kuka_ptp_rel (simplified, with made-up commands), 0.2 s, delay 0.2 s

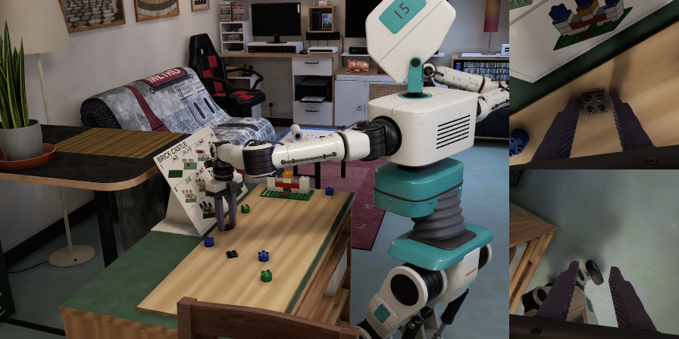R joints 134 92 -111 133 -75 108 -97, 280 -370 194, 0 0 -100, -63 -78 0, 44. L joints 83 67 -94 86 -92 80 28, 474 437 26, 0 0 -100, 15 -99 0, 44. Torso joints 333. Base. Camera -897 1406 803, 74 -59 -33, -64 -77 -4

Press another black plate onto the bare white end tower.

L: PTP_REL {A1 0.04, A2 0.04, A3 0.03, A4 0.05, A5 0.00, A6 0.05, A7 0.01}
L: GRIP(20.9)
